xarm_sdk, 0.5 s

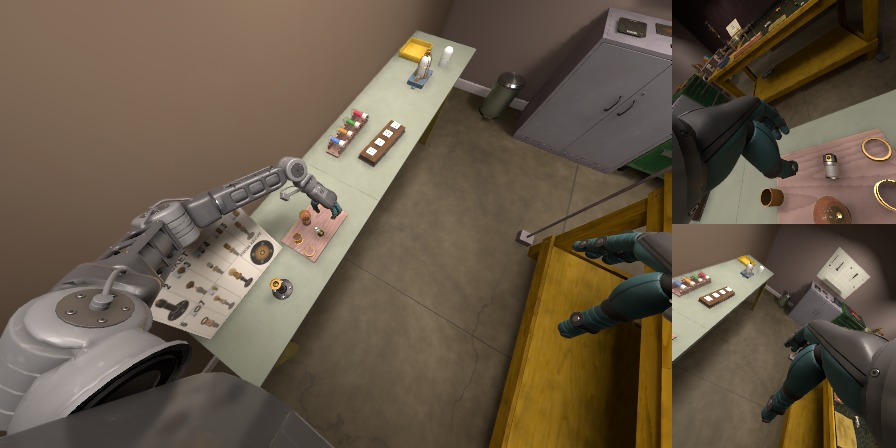R 421 -185 1467, 0 0 -100, 100 0 0, 96, tips 15 -12 123, 21 106 124, 4 106 125, -13 107 122. L 514 292 1003, 0 -1 -100, -28 96 -1, 45, tips 15 -16 124, 24 -77 125, 6 -76 125, -10 -40 66. Base. Camera 210 35 1748, 35 24 -90, 57 -82 0
right.set_servo_cartesian([421.2, -184.6, 1466.8, -180.0, 0.0, 90.0])
right.set_gripper_position(850)
right.move_thumb(14.9, -12.0, 123.1)
right.move_index(21.1, 105.6, 124.2)
right.move_middle(3.9, 106.3, 125.3)
right.move_ring(-12.6, 106.7, 121.6)
left.set_servo_cartesian([514.1, 291.8, 1003.4, -179.7, -0.2, -163.6])
left.set_gripper_position(399)
left.move_thumb(15.1, -16.5, 123.8)
left.move_index(23.8, -76.6, 125.0)
left.move_middle(6.2, -76.3, 125.2)
left.move_ring(-9.9, -40.3, 65.6)
base.move(0.0, 0.0, 0.0)

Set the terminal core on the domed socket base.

right.set_servo_cartesian([420.9, -184.5, 1466.6, -179.9, 0.0, 90.0])
left.set_servo_cartesian([497.2, 305.1, 973.3, -179.9, -0.4, -130.3])
left.set_gripper_position(401)
left.move_thumb(15.0, -16.4, 123.8)
left.move_index(23.9, -76.5, 125.0)
left.move_middle(5.5, -76.2, 125.2)
left.move_ring(-9.9, -40.2, 65.3)
base.move(0.1, 0.0, 0.0)
